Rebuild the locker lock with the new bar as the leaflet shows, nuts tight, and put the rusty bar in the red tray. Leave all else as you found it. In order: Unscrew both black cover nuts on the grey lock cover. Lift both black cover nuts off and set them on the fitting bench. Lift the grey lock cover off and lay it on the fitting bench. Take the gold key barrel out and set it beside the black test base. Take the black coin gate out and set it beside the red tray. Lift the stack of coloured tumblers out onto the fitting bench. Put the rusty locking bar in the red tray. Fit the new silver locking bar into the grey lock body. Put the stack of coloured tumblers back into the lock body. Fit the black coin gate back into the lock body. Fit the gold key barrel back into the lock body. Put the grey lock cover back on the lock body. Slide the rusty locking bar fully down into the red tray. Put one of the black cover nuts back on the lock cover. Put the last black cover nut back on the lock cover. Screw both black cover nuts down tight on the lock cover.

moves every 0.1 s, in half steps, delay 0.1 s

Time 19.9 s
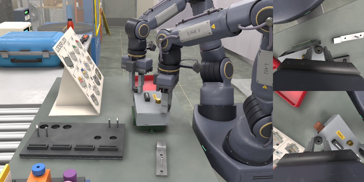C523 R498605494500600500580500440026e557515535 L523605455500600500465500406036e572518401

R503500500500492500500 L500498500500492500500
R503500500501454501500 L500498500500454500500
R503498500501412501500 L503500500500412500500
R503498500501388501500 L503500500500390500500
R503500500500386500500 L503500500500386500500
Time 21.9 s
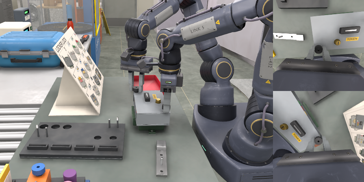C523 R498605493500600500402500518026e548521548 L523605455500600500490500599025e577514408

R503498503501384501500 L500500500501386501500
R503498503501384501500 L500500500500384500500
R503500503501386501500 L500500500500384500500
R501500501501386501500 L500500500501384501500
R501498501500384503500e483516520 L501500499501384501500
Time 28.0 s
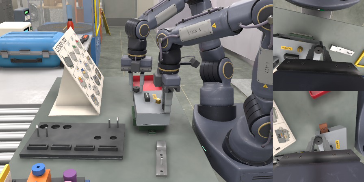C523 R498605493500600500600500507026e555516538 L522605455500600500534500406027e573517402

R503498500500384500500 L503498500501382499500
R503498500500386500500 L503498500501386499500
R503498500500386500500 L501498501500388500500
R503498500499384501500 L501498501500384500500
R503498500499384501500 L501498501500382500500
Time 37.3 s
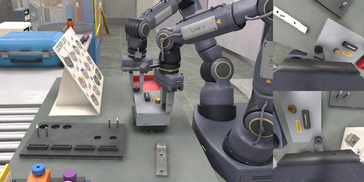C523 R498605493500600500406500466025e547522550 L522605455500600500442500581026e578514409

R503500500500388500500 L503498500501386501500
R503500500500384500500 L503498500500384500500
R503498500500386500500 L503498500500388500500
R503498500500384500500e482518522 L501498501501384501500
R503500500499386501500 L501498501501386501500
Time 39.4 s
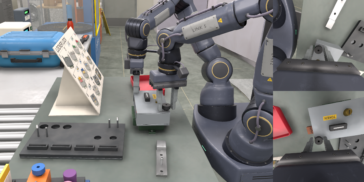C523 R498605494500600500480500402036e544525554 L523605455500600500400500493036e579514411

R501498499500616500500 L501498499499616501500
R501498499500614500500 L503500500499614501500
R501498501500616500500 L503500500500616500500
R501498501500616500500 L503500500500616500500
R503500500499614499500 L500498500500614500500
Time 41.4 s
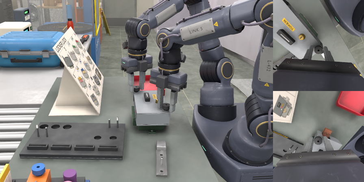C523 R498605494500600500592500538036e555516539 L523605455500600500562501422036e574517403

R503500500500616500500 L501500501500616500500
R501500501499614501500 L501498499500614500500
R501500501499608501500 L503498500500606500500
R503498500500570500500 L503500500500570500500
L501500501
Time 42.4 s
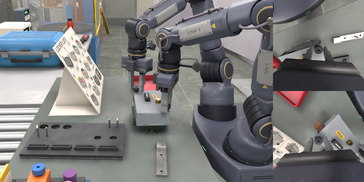C523 R498605494500600500580500440036e557515536 L523605455500600500465500406036e572518401

R503500500
hold
R503500500499492501500 L501500501500492500500
R503500500499454501500 L501498501500454500500
R503500500500414500500 L501498501500414500500
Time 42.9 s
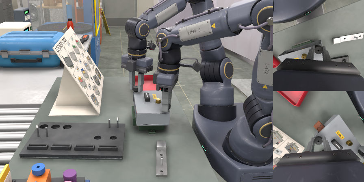C523 R498605493500600500591500458026e557515536 L523605455500600500485500401025e572518401

R503500500500392500500 L501498501500394500500
R503500500500386500500 L501498501500388500500
R503500500501388501500 L501498501500388500500
R503500500501388501500 L503498500500388500500
R503500500501388501500 L503498500500386500500
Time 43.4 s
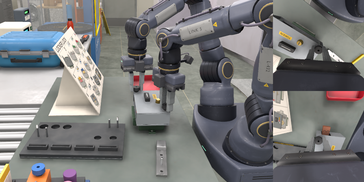C523 R498605493500600500589500546026e555517540 L523605455500600500569500427025e574516404

R503500500500388500500 L503498500500386500500
R503500500500386500500 L503498500500386500500
R503500500500384500500 L503500500500386500500
R503500500500384500500 L503498500500386500500
R503500500500386500500 L503498500500386500500
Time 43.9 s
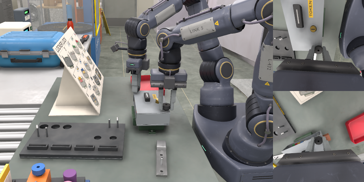C523 R498604493500600500507500600026e552518543 L523605455500600500598500520025e575515405

R503500500500388500500 L503498500500388500500
R503500500500388500500e488508519 L503498500501388499500
R503500500500388500500 L503498500501386499500
R503500500500388500500 L503500500500386500500
R503500500499386501500 L503498500500386500500
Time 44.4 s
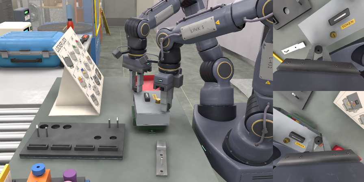C523 R498604493500600500419500559026e549520547 L522605455500600500534500594025e577515407

R503500500499388501500 L503498500501388499500
R503500500500386500500 L503500500500386500500
R503500500501388501500 L503498500500388500500
R503498500500394500500 L503498500503394500500
R503498500500398500500 L503498500501398501500
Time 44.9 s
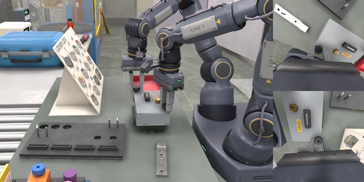C523 R498604493500600500407500464026e547522550 L523604455500600500440500580025e578514409

R501496501500402500500 L501496501500402500500
R501496501500402503500 L501496501500402500500
R501496501500402503500 L503496500500402500500
R503496500500410500500 L503496500500410500500
R503498500501442499500 L500498500500442500500
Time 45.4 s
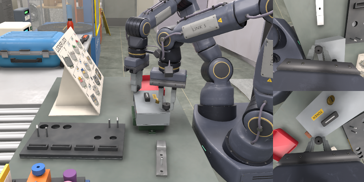C523 R498604494500600500472500404026e545524553 L523604455500600500400500501025e579514410

R503498500500476500500 L500498500500476500500
hold
hold
R500480503500504500500 L503482500
R500462508500506500500 L503460500
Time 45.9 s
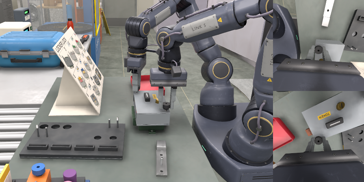C523 R498601494500600500475500403026e545524554 L522602455500600500400500496025e579514410

R496458520500512500500 L501438499501502501500
R491470532500522500500 L500428497500504500500
R486490545500532500500 L496442493500512500500
R483506556500536500500 L492466488500522500500
R483514559500538500500 L485496481500530500500
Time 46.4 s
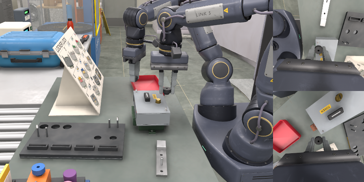C523 R495597503500600499456499410026e551522556 L521589453500600501400500505025e583514408

R483516559500540500500 L481516476500536500500
R484516554500538500500 L481528476500538500500
R483516556501538501500 L480530478499540501500
R483514559503540500500 L481528476499540501500
R484514557500538500500 L481526476500540500500
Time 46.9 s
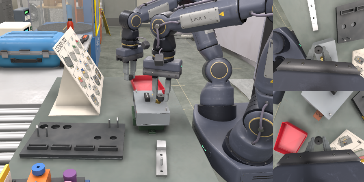C523 R491602518500600500427500431026e554522559 L516595448500600500408500538025e580514408

R481514557500538500500 L480528475500540500500
R483516559500540500500 L480528475500540500500
R483516556500540500500 L481528476499540501500
R484514557501538501500e498508515 L481528476499540501500
R483514559501538501500e495508515 L480528478500540500500
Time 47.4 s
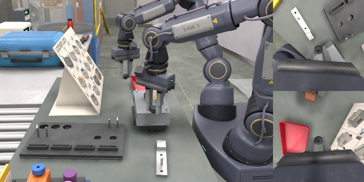C523 R486606533500600500408500461026e555523562 L510603441500600500427500568025e575515408

R483514559500538500500 L480528475500540500500
R483516556500540500500 L480528475500540500500
R483516556500540500500 L480528475499540501500
R483514556500538500500 L481528476501540501500
R483514559500538500500 L481528476501540501500
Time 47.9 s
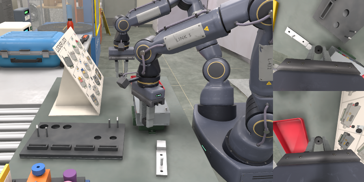C523 R481611550500600500400500499026e553525564 L504611435500600501459499591025e569516408

R484514557501538501500 L481526476500540500500
R484518554501536501500 L481526476499538501500
R486528547500532500500 L483528478499536501500
R488540538500528500500 L485532481500532500500
R495540521500516500500 L491532487500522500500
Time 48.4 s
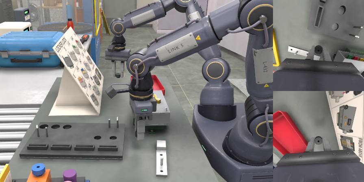C523 R477617561500600500403500526026e549528567 L499618430500600500488500599025e563519406

R498532510 L495530491500512500500
R501518501501502501500 L499518496
L501506499500502500500
R503498497500500500500
hold
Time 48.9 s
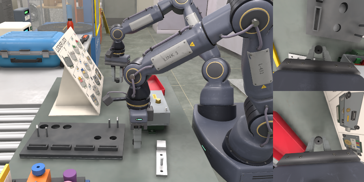C523 R477622562500600500404500529026e547529567 L499622429500600500494500600025e560520406

R501500499 L501500499
R500514500 L501512499
R500526500 L501526499
R501526499 L501528499
R501518499 L501520499
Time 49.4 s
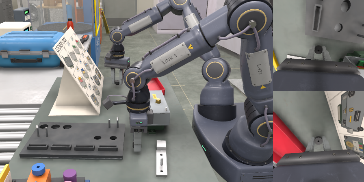C523 R476626562500600500404500529026e546530568 L498627429500600500494500600025e557521407

R501508499
R501502499500500500517 L503502500501500501518
hold
L501502499500500500500
L501500499
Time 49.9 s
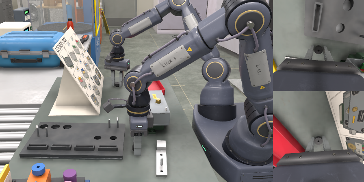C523 R476627562500600500404500529043e545531568 L498628429500600500494500600043e557521407

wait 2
R503498500
hold
R503494500 L503496500
R501476499 L503484500
R503454494 L501470499
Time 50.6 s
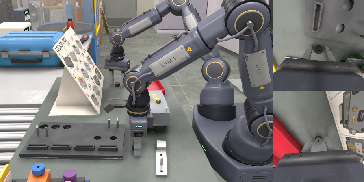C523 R476626562500600500404500529043e546530568 L499627429500600500494500600043e558521407

R511432476500508500500 L501458499
R519420456500518500521 L501452499
R529434431500530500500 L501458499
R536452411500538500500 L501470499
R539468403499540499500 L501484499
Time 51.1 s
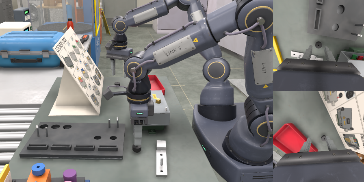C523 R481610549500600500411500546064e554523562 L499617428500600500494500600043e563519406

R539470400499540499500
R540470402500540500500
R540468402500542500500
R539470403499542499500
R538470401499542499500
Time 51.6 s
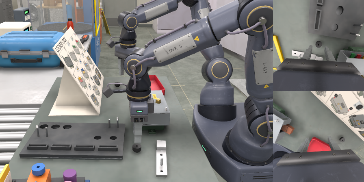C523 R491602523500600500434500575064e558519556 L499616428500600500494500600043e563519406

R540470402500540500500
R540470402500540500500
R540470402499542499500
R538470401497542500500
R539470403500542500500
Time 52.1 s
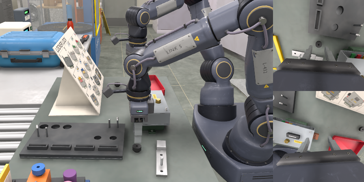C523 R500595497500600500466500594064e556518549 L499616428500600500494500600043e563519406

R539474403500540500500
R534494418499534499500
R527512435497528500500
R517528463500518500500
R508532482500508500500
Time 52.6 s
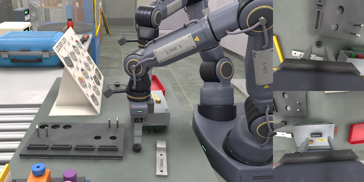C523 R508596478500600501493500600064e552518540 L499616428500600500494500600043e563519406

R502520496
R501506501
hold
hold
R501514501e490506504
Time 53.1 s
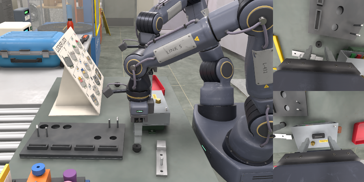C523 R508597478500600500494500600064e551518540 L499616428500600500494500600043e563519406

R501526501
R500532500
R501528499
R503522500
R501516501
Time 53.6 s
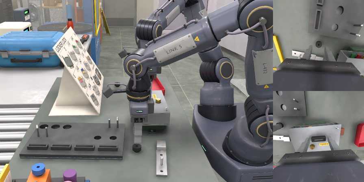C523 R508604477500600500493500600064e548519539 L499616428500600500494500600043e563519406

R501508501
R501502501499500501460
R503498500499500501460
R503498500500500500460
R503498500500500500460
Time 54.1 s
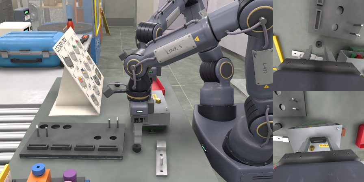C523 R508605478500600499494501600052e548519539 L499616428500600500494500600043e563519406

R501500501500500500490
R501500501500500500490
R501500501500500500490
hold
R501496501 L501496501
R500478503 L503478503
R494460511 L504454507500500500489
R481454536 L513430523
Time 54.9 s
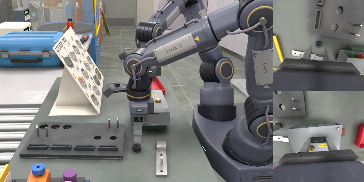C523 R507603478500600499494501600051e549519540 L499613428500600500494500600043e565518406

R461460565 L522422548
R452476581 L533432575
R446492589 L541450590
R443502595 L544460600
R441504593 L546464601
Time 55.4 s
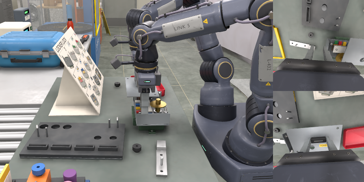C523 R495597498500600499493501600051e553519548 L507596447500600500494500600032e572516409

R443504592 L544466600
R443504592 L543472593
R443508592 L536498575
R446516586 L525526555
R458540567 L515540532
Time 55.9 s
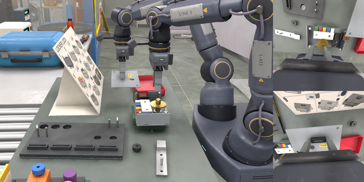C523 R480600523500600499494501600051e549522553 L517594469500600500494500600032e570515415

R474566545 L508536512
R489582521 L503522500
R497582506
R501562499
R503540497
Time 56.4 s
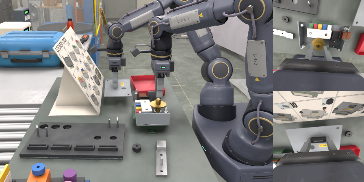C523 R476618529500600499494501600051e542526554 L517599471500600500494500600032e568515416

R503516497
hold
hold
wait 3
R503496497
hold
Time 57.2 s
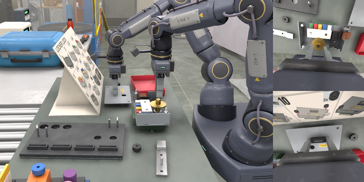C523 R476621529500600499494501600051e541527554 L517599471500600500494500600032e568515416

hold
hold
R501512499 L501512499
R501526501499500499500 L501526499
R501528501 L503532497
R501518501 L504528499
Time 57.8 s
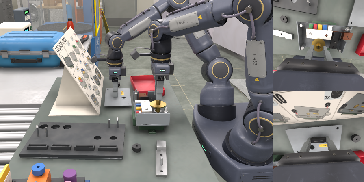C523 R476626529501600499493501600051e539528554 L517604470500600500494500600032e567515417

L504520499
R503502500500500500514 L503516500
hold
R501500499 L500502500500500500468
hold
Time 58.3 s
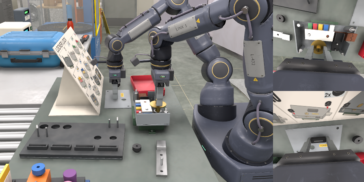C523 R476627529501600499493501600051e539528554 L517607471500600500494500600032e565516418

hold
hold
hold
hold
R501494499
R504476499e508498506
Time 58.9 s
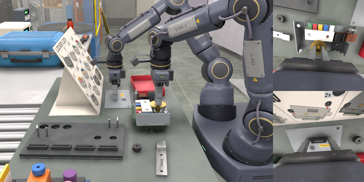C523 R476627529501600499494501600065e538528554 L517607471500600500494500600017e565516418

R504452496500500500472e519490507 L503496500
R516428485 L504482499
R530414468 L503462497
R552424447 L502438496
R566442433 L499428493
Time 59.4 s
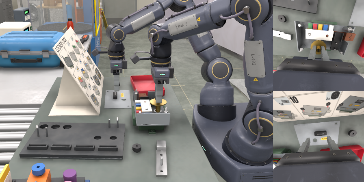C523 R480611524501600499494501600045e548523554 L517602470500600500494500600017e568515416

R572452424501500501500 L490434474
R575454422 L483452451
R576456420 L473478425
R575456422 L465502410
R576458423 L463516402
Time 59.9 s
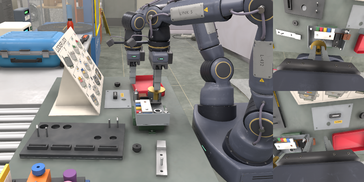C523 R498599505500600500494500600037e558518551 L513590459500600500494500600017e572515410

R572464427 L463518402
R560490438500500500500 L464518403
R546518453 L461518403
R527534476 L462516405
R512534489500500500500 L461516403
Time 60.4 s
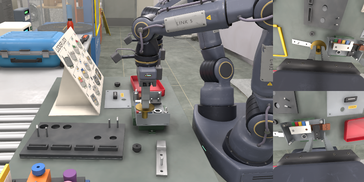C523 R513597489500600500494500600037e560516548 L502595434500600500494500600017e572516405

R503520497 L462516405
L464518406
L465522405
R501498501 L466526412
L474542429
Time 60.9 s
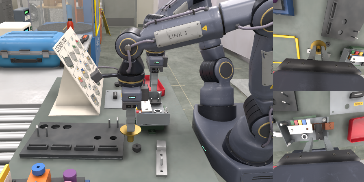C523 R514600488500600500494500600037e559517547 L492601409500600500494500600017e565520402

L483552454
L493550477
L498536491
L501516501
hold
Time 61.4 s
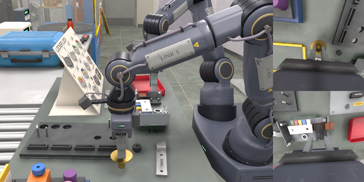C523 R514600488500600500494500600037e559517547 L488612400500600500494500600017e560522400

hold
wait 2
R501500501
R501502504
hold
hold
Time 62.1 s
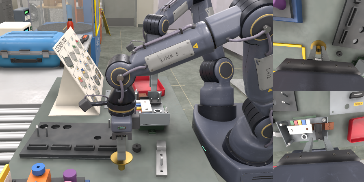C523 R513601488500600500494500600037e559517547 L488612400500600500494500600017e560522400

hold
R503512500 L501512501
R503528500 L500526503
R503544500 L501530501
R503550500 L501520501499500501500
R501542501500502500500
